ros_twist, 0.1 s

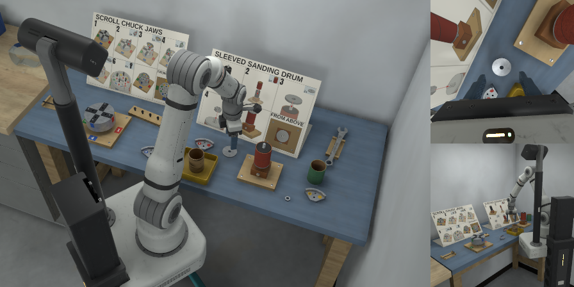R 457 197 939, 0 -1 -100, -37 -93 0, 70. Base. Camera -233 -716 2203, 37 55 -75, 84 -55 1

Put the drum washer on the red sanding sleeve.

twist: {linear: {x: -0.007, y: 0.003, z: -0.089}, angular: {x: 0.03, y: 0.09, z: -0.24}}
gripper: {position: 0.070}
cmd_vel: {linear: {x: 0.000, y: 0.000}, angular: {z: 0.00}}
